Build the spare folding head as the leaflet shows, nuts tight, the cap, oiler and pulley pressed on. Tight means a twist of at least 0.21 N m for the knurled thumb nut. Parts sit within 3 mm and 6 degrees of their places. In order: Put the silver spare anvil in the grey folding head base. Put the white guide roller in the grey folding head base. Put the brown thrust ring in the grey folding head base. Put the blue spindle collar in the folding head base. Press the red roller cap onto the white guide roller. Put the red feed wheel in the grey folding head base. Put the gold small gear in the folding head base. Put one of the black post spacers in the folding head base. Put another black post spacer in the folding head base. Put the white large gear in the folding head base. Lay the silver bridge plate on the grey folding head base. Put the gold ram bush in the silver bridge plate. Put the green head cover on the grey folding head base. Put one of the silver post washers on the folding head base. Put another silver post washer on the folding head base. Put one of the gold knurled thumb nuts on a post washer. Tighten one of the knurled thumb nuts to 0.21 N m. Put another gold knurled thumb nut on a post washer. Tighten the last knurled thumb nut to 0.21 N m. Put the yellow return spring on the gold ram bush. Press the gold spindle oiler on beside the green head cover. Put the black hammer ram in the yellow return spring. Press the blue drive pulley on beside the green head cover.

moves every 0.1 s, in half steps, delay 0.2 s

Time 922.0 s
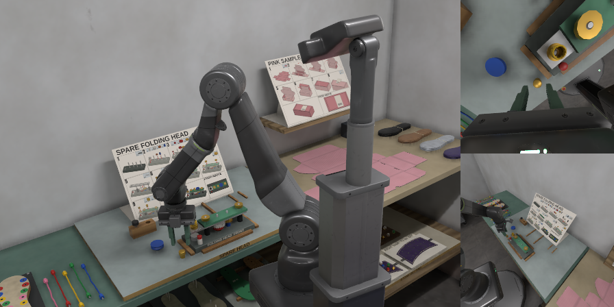C524 R445709557500600500600500494036e490575530

R502536498
R502532500
R502522500
R502512500
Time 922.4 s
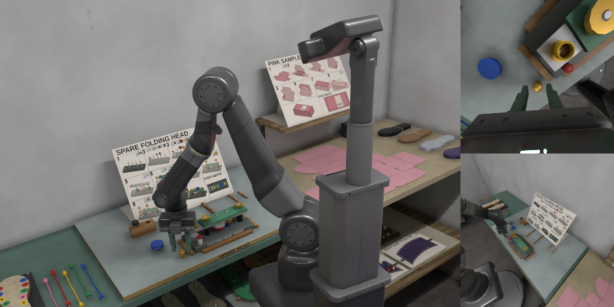C524 R445716557500600500600500494036e485577530

R504504500
hold
hold
R500498500500502500464
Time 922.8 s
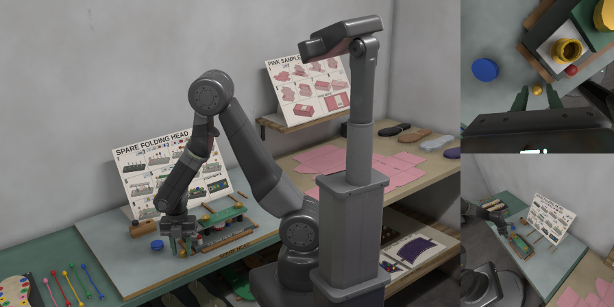C524 R445719557500600500600500494036e482579531

hold
hold
hold
hold
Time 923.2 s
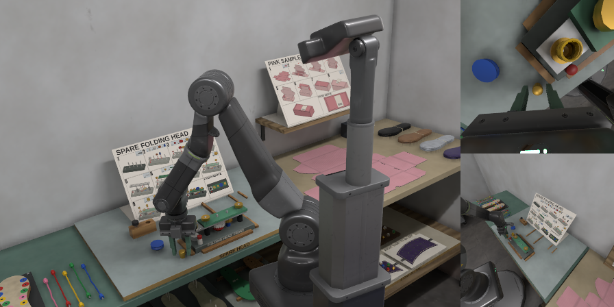C524 R445719557500600500600500493028e482579531

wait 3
R508476503500496500500
R517450508500490500500
R534432516500482502500
R548428526500476500500
